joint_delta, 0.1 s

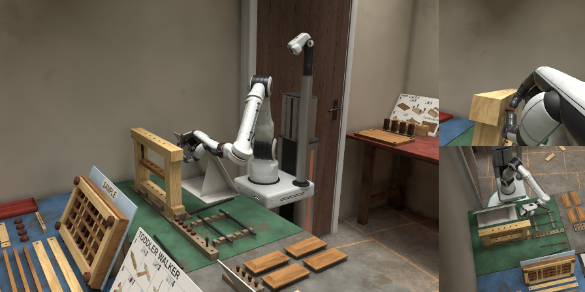R joints -38 13 116 -124 124 113, 579 46 1048, 58 -60 -55, -6 -71 70, 0, tips 24 50 154, 26 79 157, 9 64 89, -14 61 80, -31 59 72. Torso joints 392. Base. Camera 1351 1583 1595, -52 -81 -29, -84 54 0

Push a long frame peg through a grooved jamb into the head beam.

R503505493499496501499t501506497i501494497m500500500r500500500l501500501 B500500500
